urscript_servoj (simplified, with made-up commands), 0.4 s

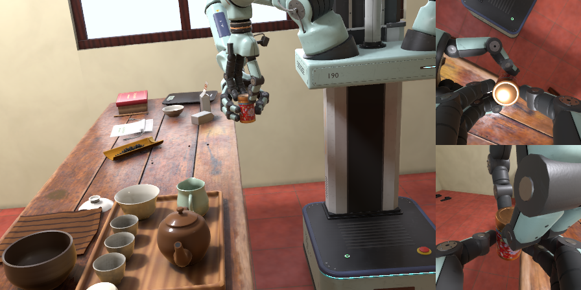R joints -37 -62 -122 144 64 20 -106, 305 -451 119, 92 14 -38, 15 -99 0, 38, tips 0 -28 175, 15 31 178, -15 32 178. L joints -66 82 6 47 -38 84 -96, 313 -452 169, 0 0 -100, 84 54 0, 36, tips 0 28 176, 15 -31 178, -15 -30 178. Torso joints 532. Camera 1663 -469 507, -94 -5 -34, -2 100 -9
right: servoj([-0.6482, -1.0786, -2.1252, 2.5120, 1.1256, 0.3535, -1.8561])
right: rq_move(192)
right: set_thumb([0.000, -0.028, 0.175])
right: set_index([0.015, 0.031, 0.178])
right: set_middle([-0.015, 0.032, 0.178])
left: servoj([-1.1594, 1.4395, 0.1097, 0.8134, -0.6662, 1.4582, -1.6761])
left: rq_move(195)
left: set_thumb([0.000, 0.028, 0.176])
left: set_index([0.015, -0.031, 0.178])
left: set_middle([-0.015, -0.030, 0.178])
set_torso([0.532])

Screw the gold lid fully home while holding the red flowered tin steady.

right: servoj([-0.6506, -1.0773, -2.1252, 2.5121, 1.1252, 0.3538, -1.8538])
right: rq_move(216)
right: set_thumb([0.000, 0.000, 0.164])
right: set_index([0.015, 0.007, 0.171])
right: set_middle([-0.015, 0.007, 0.170])
left: servoj([-1.1413, 1.4477, 0.1652, 0.8029, -0.7322, 1.4760, -2.0400])
left: rq_move(220)
left: set_thumb([0.000, -0.001, 0.164])
left: set_index([0.015, -0.007, 0.171])
left: set_middle([-0.015, -0.006, 0.170])
